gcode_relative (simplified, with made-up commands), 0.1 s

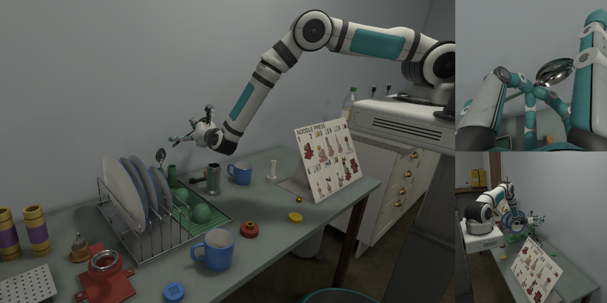R 703 348 231, 97 -23 -11, -21 -52 -82, 2, tips 0 -8 133, 104 -34 137, 6 7 133, -6 7 133, -104 -34 136. Base. Camera -154 950 552, 69 -63 -37, -66 -75 6

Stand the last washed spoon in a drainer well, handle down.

G91 G1 X2.2 Y9.4 Z3.3 A-5.0 B-0.3 C3.3 S0.0
